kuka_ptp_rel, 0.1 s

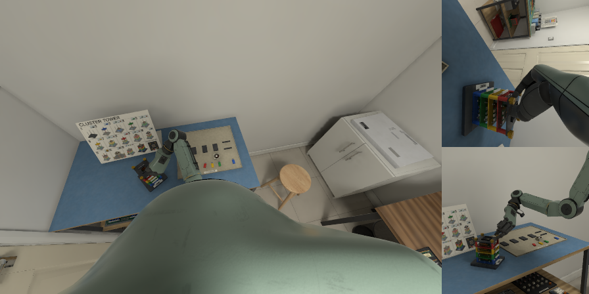R joints -13 18 80 57 -106 -151, 511 297 156, 24 68 -69, -94 33 -1, 11, tips 19 34 149, 21 78 150, 8 52 90, -14 48 80. Torso joints 826. Base. Camera 98 -14 941, 52 -11 -85, -20 -98 0

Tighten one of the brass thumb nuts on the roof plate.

PTP_REL {A1 -0.02, A2 0.04, A3 -0.13, A4 -0.02, A5 0.06, A6 -0.05}
GRIP(11.2)
